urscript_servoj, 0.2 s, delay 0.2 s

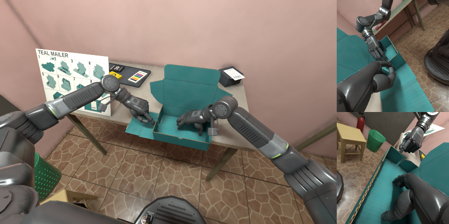R joints 55 23 -60 93 70 -68 -27, 455 13 817, 2 0 -100, 14 99 0, 88, tips 15 -5 124, 21 99 126, 4 99 125, -12 99 121, -28 99 105. L joints 57 58 -60 93 109 -69 -67, 439 240 845, 0 -8 -100, -1 100 -8, 0, tips 33 -78 95, 29 -109 122, 5 -40 64, -10 -37 59, -22 -37 54. Torso joints 269. Base. Head 14 46. Camera 97 22 1355, 63 17 -76, 24 -97 -1
servoj([0.9522, 0.3943, -1.0445, 1.6151, 1.2186, -1.1899, -0.4732]) # right
rq_move(20) # right
set_thumb([0.015, -0.005, 0.124]) # right
set_index([0.021, 0.099, 0.126]) # right
set_middle([0.004, 0.099, 0.125]) # right
set_ring([-0.012, 0.099, 0.121]) # right
set_little([-0.028, 0.099, 0.105]) # right
servoj([0.9955, 1.0202, -1.0504, 1.6280, 1.9099, -1.2120, -1.1700]) # left
rq_move(255) # left
set_thumb([0.033, -0.078, 0.095]) # left
set_index([0.029, -0.109, 0.122]) # left
set_middle([0.005, -0.040, 0.064]) # left
set_ring([-0.010, -0.037, 0.059]) # left
set_little([-0.022, -0.037, 0.054]) # left
set_torso([0.269])
set_base([0.000, 0.000, 0.0000])
set_head([0.2446, 0.8013])

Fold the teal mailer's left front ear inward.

servoj([0.9566, 0.3835, -1.0691, 1.5889, 1.2036, -1.2191, -0.4644]) # right
rq_move(59) # right
set_thumb([0.016, -0.005, 0.124]) # right
set_index([0.021, 0.098, 0.125]) # right
set_middle([0.005, 0.088, 0.127]) # right
set_ring([-0.012, 0.100, 0.121]) # right
set_little([-0.028, 0.100, 0.105]) # right
servoj([1.0149, 0.9300, -1.0688, 1.6543, 1.8677, -1.2335, -1.1399]) # left
set_thumb([0.034, -0.078, 0.095]) # left
set_index([0.028, -0.110, 0.121]) # left
set_little([-0.021, -0.038, 0.054]) # left
set_head([0.2429, 0.7985])
